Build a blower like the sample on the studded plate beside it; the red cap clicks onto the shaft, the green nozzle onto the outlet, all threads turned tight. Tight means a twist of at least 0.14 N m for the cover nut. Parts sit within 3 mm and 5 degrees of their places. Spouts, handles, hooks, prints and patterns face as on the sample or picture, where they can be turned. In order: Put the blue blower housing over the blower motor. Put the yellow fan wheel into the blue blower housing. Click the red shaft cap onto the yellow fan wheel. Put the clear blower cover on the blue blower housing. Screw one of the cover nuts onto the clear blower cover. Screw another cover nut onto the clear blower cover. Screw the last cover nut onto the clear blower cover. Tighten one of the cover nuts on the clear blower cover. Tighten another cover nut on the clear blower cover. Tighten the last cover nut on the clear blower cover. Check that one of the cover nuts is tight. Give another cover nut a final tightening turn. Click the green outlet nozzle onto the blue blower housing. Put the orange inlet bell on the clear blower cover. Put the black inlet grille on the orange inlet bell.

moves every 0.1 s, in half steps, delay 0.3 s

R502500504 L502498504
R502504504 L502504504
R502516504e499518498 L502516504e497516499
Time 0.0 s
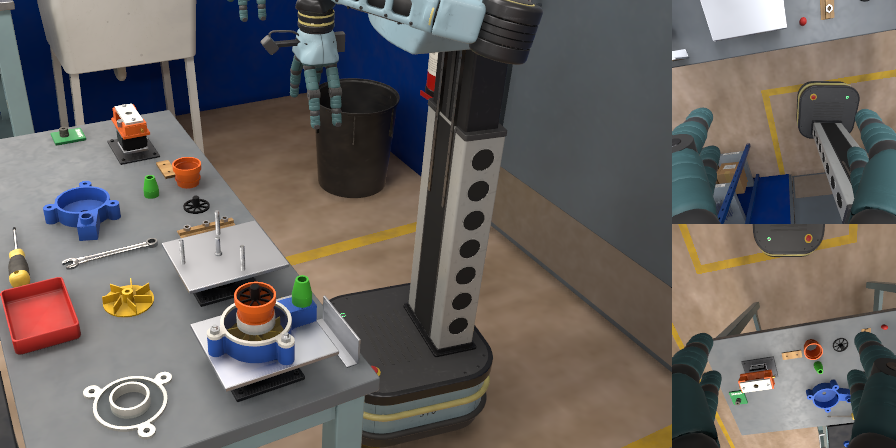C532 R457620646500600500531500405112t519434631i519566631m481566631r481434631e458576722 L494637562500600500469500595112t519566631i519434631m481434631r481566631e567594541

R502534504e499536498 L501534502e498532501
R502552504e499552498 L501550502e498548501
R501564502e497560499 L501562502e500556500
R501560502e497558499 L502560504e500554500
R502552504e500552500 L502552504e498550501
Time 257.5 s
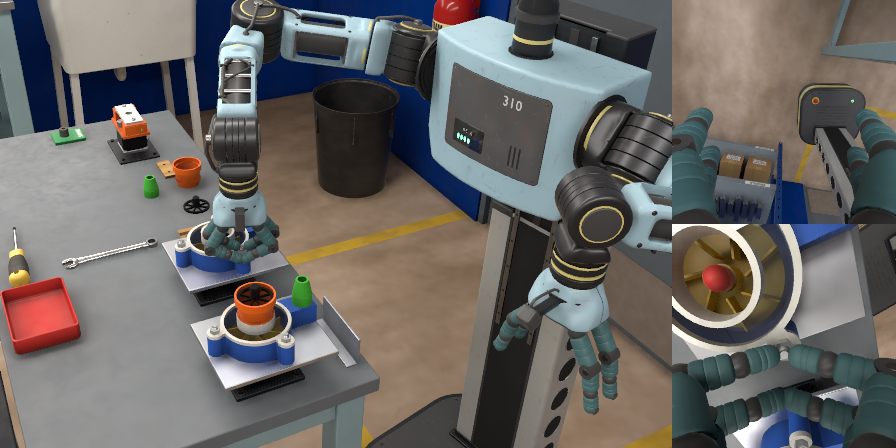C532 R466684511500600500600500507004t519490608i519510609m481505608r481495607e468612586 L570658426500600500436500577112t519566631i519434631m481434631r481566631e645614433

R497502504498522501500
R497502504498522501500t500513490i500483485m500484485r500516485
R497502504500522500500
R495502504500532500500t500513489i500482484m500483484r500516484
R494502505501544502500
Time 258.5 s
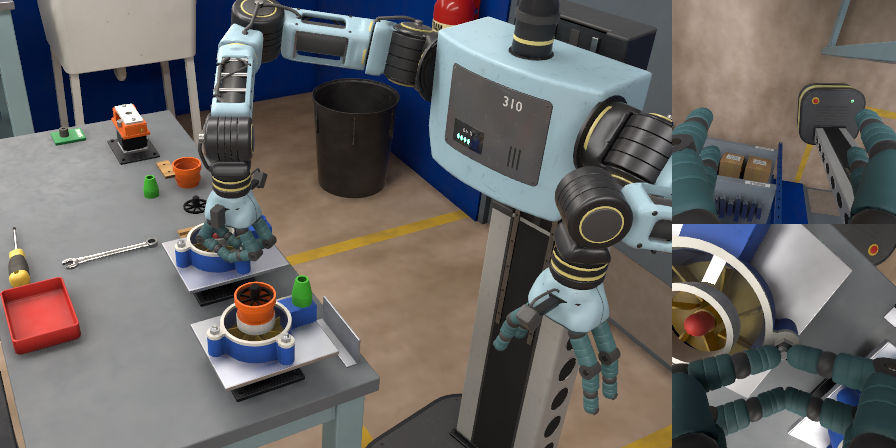C532 R464684512500600500588500453003t519490608i519510608m481505607r481496607e468613587 L570658426500600500436500577112t519566631i519434631m481434631r481566631e645615433

Rt500515486i500479480m500481480r500519480
hold
Rt500516485i500478478m500480478r500519478
R501500502498506501500
R499502503498516501500
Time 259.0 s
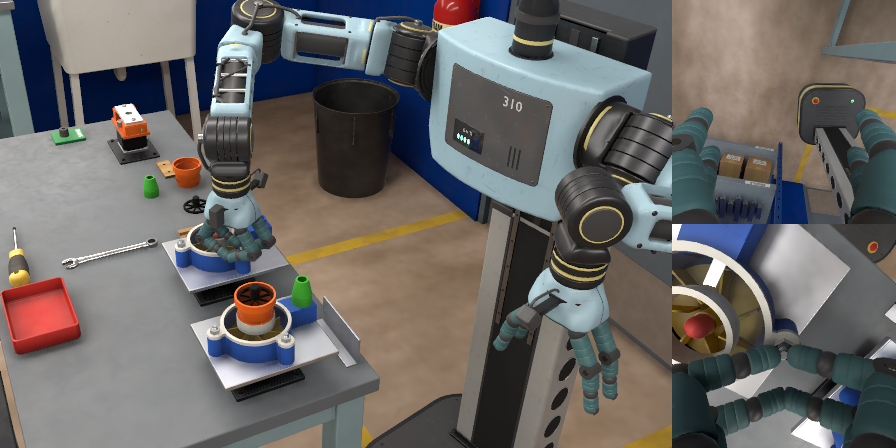C532 R464684512501600501588500453003t519490608i519510608m481505607r481496607e468613587 L570658426500600500436500577112t519566631i519434631m481434631r481566631e645615433

R497502504498524501500t500516484i500478477m500480477r500520477
R498502505498528501500i500477476m500479476
R498502505501522502500t500517483i500477475m500479475r500521476
hold
Rt500517482i500476474m500479474r500521474
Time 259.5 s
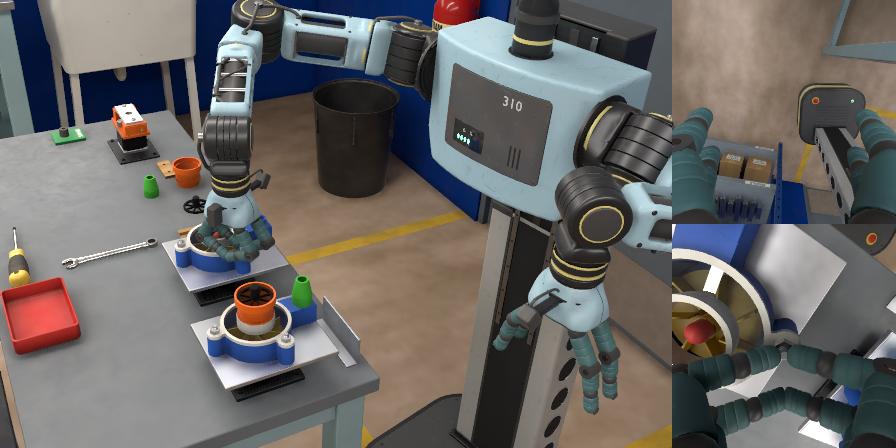C532 R463684512500600500584500445003t519490608i519510608m481505607r481496607e468613587 L570658426500600500436500577112t519566631i519434631m481434631r481566631e645615433

R501502502
Rt500518482i500476473m500478473
hold
Rt500512490i500483485m500484485r500515485
Rt500502499i500497498m500497498r500503498
Rt500498500i500502500m500502500r500498500
Rt500496500i500504500m500504500r500497500
Rt500495500i500505500m500504499r500496499
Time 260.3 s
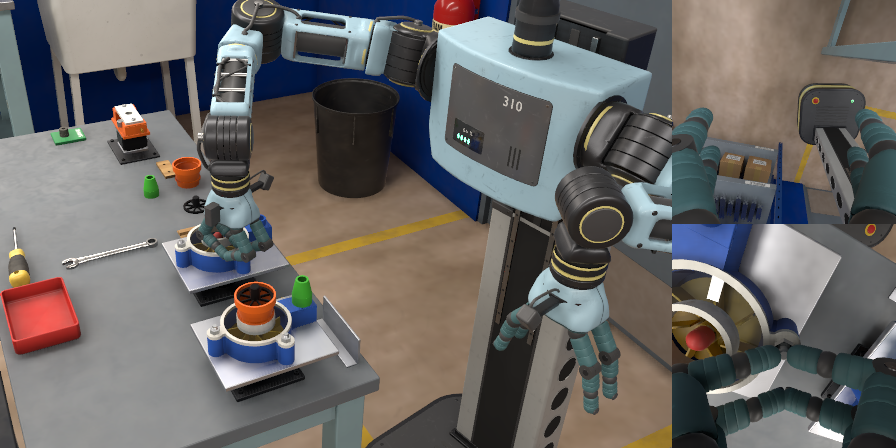C532 R463684512500600500580500440003t519490608i519510608m481505607r481496607e468613587 L570658426500600500436500577112t519566631i519434631m481434631r481566631e645615433

hold
Rt500499500i500501500m500505500r500495500
Rt500500501i500500501m500504501r500495501
Rm500504501
Rr500497501
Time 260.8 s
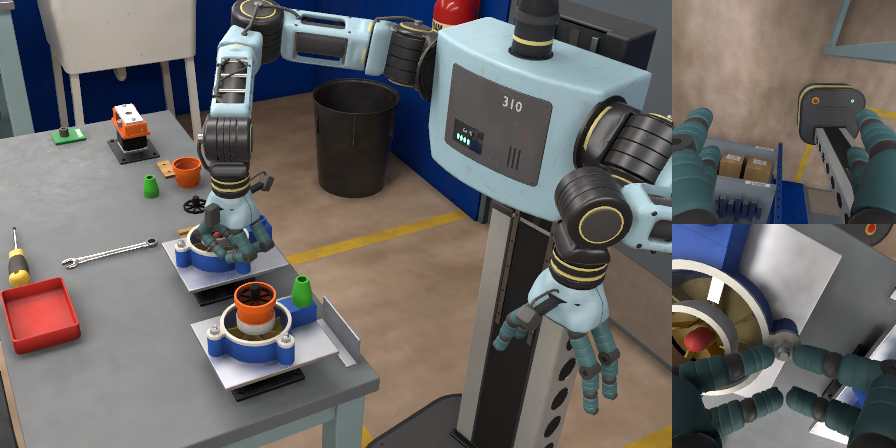C532 R463684512500600500580500439012t519486608i519514608m481510608r481491607e468613587 L570658426500600500436500577112t519566631i519434631m481434631r481566631e645615433

hold
Rr500499501
R500494504
R499484507
R493476519498506501500
R485476538498516501500e504492538
